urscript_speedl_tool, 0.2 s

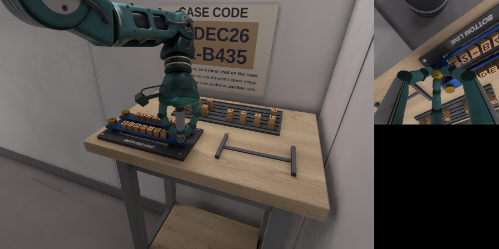R -20 300 481, 0 100 5, -5 -5 100, 20, tips 0 -18 153, 16 9 152, -15 9 152. Base. Camera 354, -1 50 87, 100 1 0

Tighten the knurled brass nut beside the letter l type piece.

speedl(in_tool([0.000, 0.000, 0.002, -0.01, -0.11, 2.20]), a=5)
rq_move(247)
set_thumb([0.000, 0.000, 0.000])
set_index([0.000, 0.000, 0.000])
set_middle([0.000, 0.000, 0.000])
set_base([0.000, 0.000, 0.00])
